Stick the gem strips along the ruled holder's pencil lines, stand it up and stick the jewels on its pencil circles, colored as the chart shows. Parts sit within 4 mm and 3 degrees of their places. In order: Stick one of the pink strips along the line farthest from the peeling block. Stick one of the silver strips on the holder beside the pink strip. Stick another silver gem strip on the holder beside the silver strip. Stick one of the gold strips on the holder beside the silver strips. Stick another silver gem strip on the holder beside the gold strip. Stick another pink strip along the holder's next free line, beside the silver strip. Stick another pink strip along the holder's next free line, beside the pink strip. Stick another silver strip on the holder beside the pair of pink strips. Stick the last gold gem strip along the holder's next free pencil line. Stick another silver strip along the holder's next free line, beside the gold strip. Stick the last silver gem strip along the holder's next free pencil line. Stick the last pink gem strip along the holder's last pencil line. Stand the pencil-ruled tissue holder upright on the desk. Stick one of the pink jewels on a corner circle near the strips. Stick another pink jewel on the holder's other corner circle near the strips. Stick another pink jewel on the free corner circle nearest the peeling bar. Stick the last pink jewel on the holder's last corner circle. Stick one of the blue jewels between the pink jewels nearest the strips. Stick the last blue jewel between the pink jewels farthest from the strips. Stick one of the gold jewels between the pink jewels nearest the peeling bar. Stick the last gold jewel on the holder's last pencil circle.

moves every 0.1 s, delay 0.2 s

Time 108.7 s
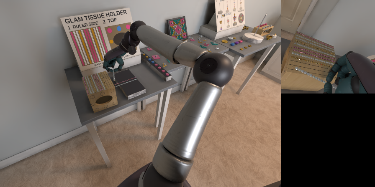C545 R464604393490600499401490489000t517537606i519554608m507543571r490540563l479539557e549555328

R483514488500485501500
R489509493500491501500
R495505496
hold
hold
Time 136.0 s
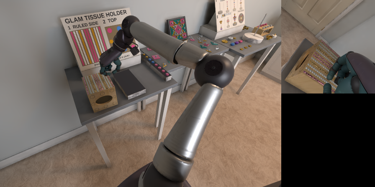C545 R465601385497599514409503458001t517535607i518559609m506544575r490540566l478539559e552557329

Rt499468503i504528501m498554531r498565542l493560540
Rt498482498i504511499m500538510r499550519l490563519
Rt498492498i503504499m501519500r501525502l495540499
Rr500512498l500514494
Rm500506500l501506496
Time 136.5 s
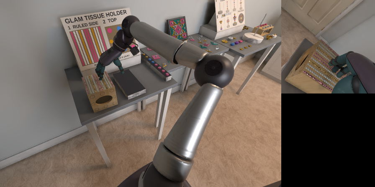C545 R465600385497599514409503458094t516491624i519604625m503596626r487595624l472588609e551557329

Rl501505497
R500499497501499501500t500505501i500495501m500494500r500496499l500494503
R501495488505497504500t500511501i500488501m500488500r500489500l500489505
R501492474510494508500t500515501i500486501r500489500
R501493455517490513500t500513500i500489500m500488500r500488500l500489502e542498462
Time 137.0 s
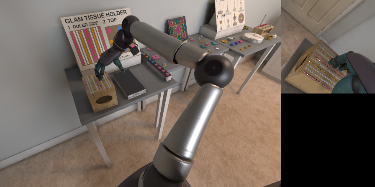C545 R465600384496599514409503458096t515489623i521604625m504605626r487605622l472600604e552557329

R499498440522487517500t500512500i500489500m500488500r500489500l500488501e555506454
R496510433526484520500t500513500i500489500m500488500r500489500l500489500
R492521434528483522500t500513500i500489500m500488500r500488500l500496500
R488532442529483523500t500506500r500492500
R484540451529483524500t500507499m500498499r500493500l500499500
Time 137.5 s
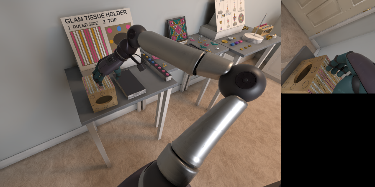C545 R464599369477591534416498446061t515509624i521584626m504585626r487586622l472580609e567558316

R480546464529482524500t500502500i500495500m500496500r500496500l500497500
R477548475528482523500t500503500m500496500r500496500
R476544487525484521500t500506500i500495499m500497500
R477537496521487517500t501519497i500490498m500495499
R481527501516490513500t500503500i500498500m500498500
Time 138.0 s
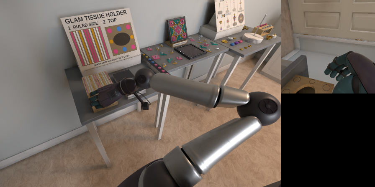C545 R456614353442560555431499427042t515518624i521575626m504576625r488576622l472577609e586580315

R486520503512493509500t500496500i500503500m500499500
R492512502t499490502
R496506501i500503500m500501500
hold
Rt500499500
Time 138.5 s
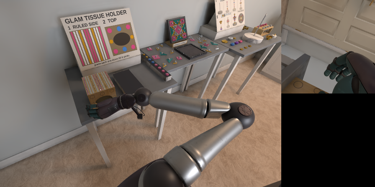C545 R449624352425536556441505419036t515522624i521573625m504573625r488574622l472577610e587602325

hold
hold
R496500505
R491501510
R486503516
R483504519
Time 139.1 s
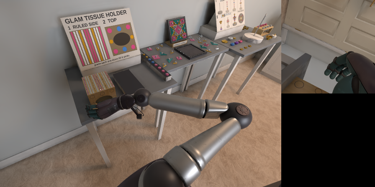C545 R448625353425535556442505419039t515520625i521573625m504574625r488574622l472577610e587603326

R482504520
R483503519
R486503516
R489502512
R493501507
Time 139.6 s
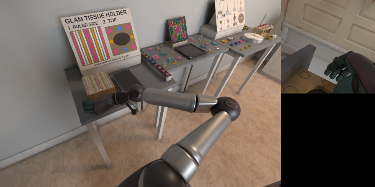C545 R441626361425535556442505419039t515520625i521573625m504574625r488574622l472577610e581603333

hold
hold
R500499500
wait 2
Rt500506500i500496500m500495500r500495500l500496500
hold
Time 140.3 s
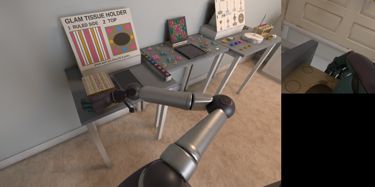C545 R439627363425535556442505419039t515520625i521573625m504574625r488574622l472577610e578604337

Rr500495500l500496500
Rt500505500i500496500m500495500r500494500l500495500
Rt500505500m500495500r500494500
Rt500505500i500496500r500494500l500495500
Rt500505500i500496500m500495500r500494500l500495500
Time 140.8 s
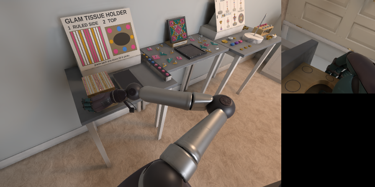C545 R439627363425535556442505419026t515527625i521568625m504567625r488567622l472571610e578604337

Rt500504500i500496500m500495500r500494500l500494500
Rt500505500i500496500m500495500r500494500l501494500
Rt500505500i500496500m500495500r500494500l501494500
Rt500505500i501496500m500495500r500494500l500494500
Rt500505500i501496500m500495500r500494500l500494500
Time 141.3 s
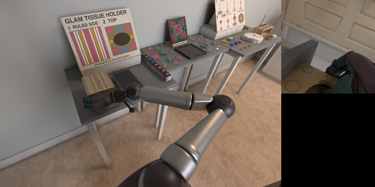C545 R439627363425535556442505419012t515534625i520563625m504560625r488558622l472563610e578604337

Rt500500499i500496500m500495500l500494500
Ri500496500m500495500l500495500
Rt500508497i499498499m500499499r500499499l500498500
Rt502521493i499493497m500497498
Rt503532486i499488494m500495496r500499499
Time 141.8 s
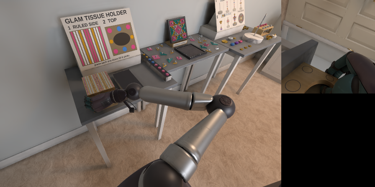C545 R439627363425535556442505419005t515535624i521558626m504553626r487552622l472554610e578604337

Rt504532485i499485494m501492496r501496498l501499499
Rt503529486m501491495r501494497l501498499
Rl501497499
Ri500484493
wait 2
R500496499500500501500
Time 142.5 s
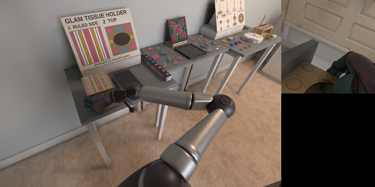C545 R439627363425535556442506419001t516540623i520558625m504555625r487552621l472554609e578603337

R500492499
R500486499498500500500
R500480499496500498500t502527487l500499499
R500473500492500496500
R499469500488500494500
R499467501483500491500
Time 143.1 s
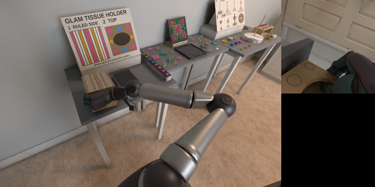C545 R439623363425537555442504419000t517541623i520559625m504554625r487551621l472553609e578602336

R498468502480500490500t499526488i500482493
R498470503478500489500
R498472503478500488500
R497474504478500488500
R497476505478500488500
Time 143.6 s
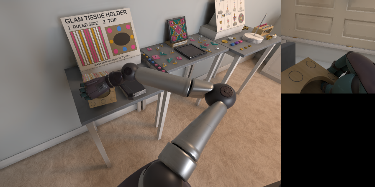C545 R439612364431558543442491419000t517542623i520559625m504555625r487551621l472553608e573590337

R496478506477500488500
R496480507477500488500t497525488m501490495
R495483508477500488500
R495485509478500488500
R495488510478500488500
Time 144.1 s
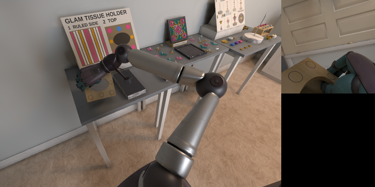C545 R438604366442579521439475424000t517542623i520559625m505555625r487551621l472553608e562580341

R495490510478500488500
R494493511477500488500
R494496511477500487500
R494498511477500487500
R494501511478500487500t496525488i500482492
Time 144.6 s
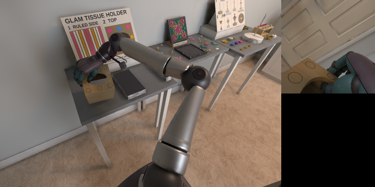C545 R436601369456590493435463434000t517542623i520559625m505555625r487551621l472553608e550577347

R493505512478500488500
R493508512478500488500
R494511512480500489500
R495512510482500490500
R496512507486500492500t496525488i498483493l502499500
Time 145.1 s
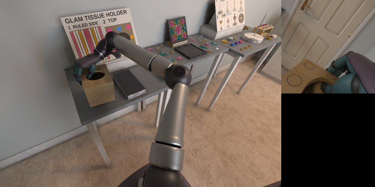C545 R434603373471589465428456447000t517541623i522559625m505555625r487552621l472553609e536581353

R497510504490500494500
hold
hold
hold
hold
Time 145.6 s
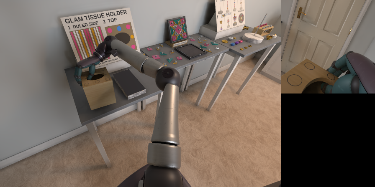C545 R433607375479584450424454454000t516541623i520559625m505555625r487552621l473553609e528586357

R500502501503500500500
R501505502505500500500t496524489m500489494l500499500
R501507502506500500500
R501508502506500500500
R501508501
R501507501
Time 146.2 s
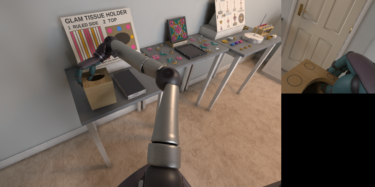C545 R433609376479586454424456452001t516541623i520559625m505555625r487552621l473553609e528586357

R501506500
R501505500
R500503499
hold
Rt495524489m499489494
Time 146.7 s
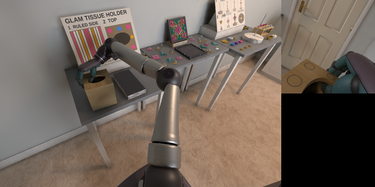C545 R433612376479587456424457451001t516541624i520558625m505555625r487552621l473553609e528586357

hold
hold
R501499499500500500500t497512495i500491497m501495497r501498499
Rt501500500i501500500m501500500r500499500l501500500
Rt501498500i500502500m502502500r500502500l500502500
Rt500496500i500504500m501504500r500504500l500504500
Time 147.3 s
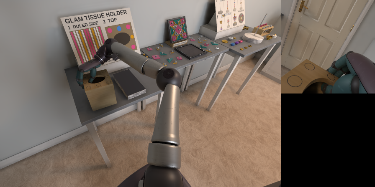C545 R433612376479587456424457451001t515541624i520559625m503555625r487552621l473553609e528587357

Rt499489500i500511500m501508500r500512500l499514500
Rt499479500i500517500m500513499r500522500l500518500
Rt499483500i501512500m500513500r500518500
Rt499490500i501504500m499511500r500510500l501510500
Rt499496500r500503500l500506500
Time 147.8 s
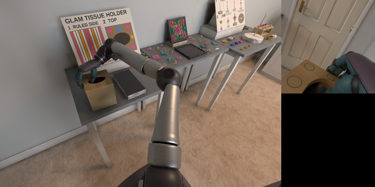C545 R433612376479587456424457451022t516530624i520569625m505563625r487564622l472565609e529587357

hold
hold
hold
hold
R501494501
R502487502t500501500
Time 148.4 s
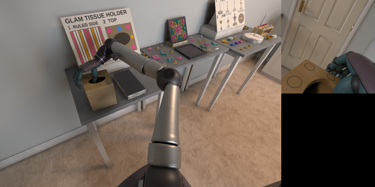C545 R433612376479587456424457451040t515518624i521574625m504574625r487574622l472576609e529586357

R504476504
R505467506
R506461508t500501500
R506459508
R505465507
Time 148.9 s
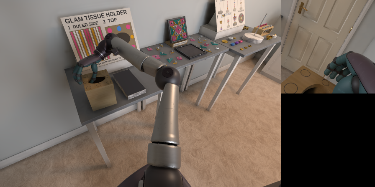C545 R434605378479587456424457451039t515519624i521573625m504574625r487574622l472577609e527584356

R504473505
R503483502
hold
R501496500
hold
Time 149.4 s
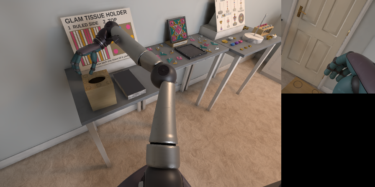C545 R436593381479587456424457451039t515520624i521573625m504574625r487574622l472577609e522580355

hold
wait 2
R500499498 B500499500
R499499498 B500498500
R498499497 B500497500
R497500496 B500496500
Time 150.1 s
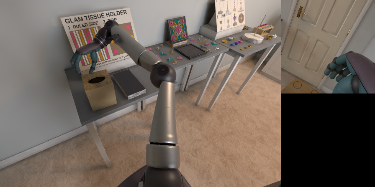C545 R436593381479587456424457451039t515520624i521573625m504574625r487574622l472577609e522580355

R495500495 B500495500
R495499495 B500495500
R494499495 B501494500
R493499494 B501493500
R492500493 B500492500
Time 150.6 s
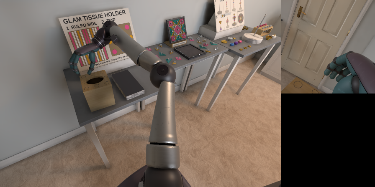C545 R434594381479587456424457452039t515520624i521573625m504574625r487574622l472577609e521581355

R491499492 B500491500
R490499491 B501490500
R489499491 B501489500
R488500491 B500489500
R488499490 B500488500
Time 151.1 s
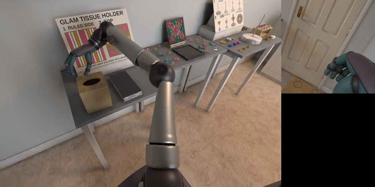C545 R432598376479587456424457452039t515520624i521573625m504574625r487574622l472577609e521584353

R487499489 B501487500
R486499489 B501487500
R485500488 B501486500
R485499487 B501486500
R485499487e494502501 B501485500
